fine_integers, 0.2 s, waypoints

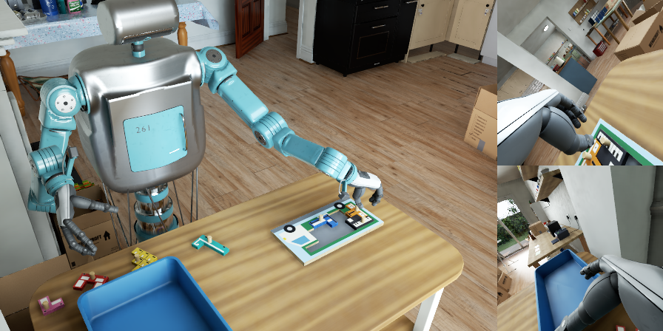R 465 -283 1023, 53 67 -52, 66 -71 -23, 96, tips 15 -12 123, 21 106 124, 4 106 125. L 634 449 895, -6 22 -97, -33 -92 -19, 25, tips 15 -27 124, 22 -67 125, 4 -67 126. Base. Camera 1310 -431 1706, -70 47 -54, 55 83 0
46466,-28292,102292,-22385,-7231,-10993,9600,1501,-1199,12308,2122,10561,12426,403,10631,12533,63353,44938,89487,-28883,4865,1358,2489,1536,-2689,12448,2152,-6688,12536,365,-6669,12560,0,0,0

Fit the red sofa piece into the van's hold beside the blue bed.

46479,-28268,102287,-22390,-7234,-10991,9600,1500,-1198,12309,2123,10560,12426,403,10630,12534,63356,44958,89441,-28881,4849,1327,2544,1512,-2664,12439,2149,-6628,12533,368,-6615,12556,106,1295,-4
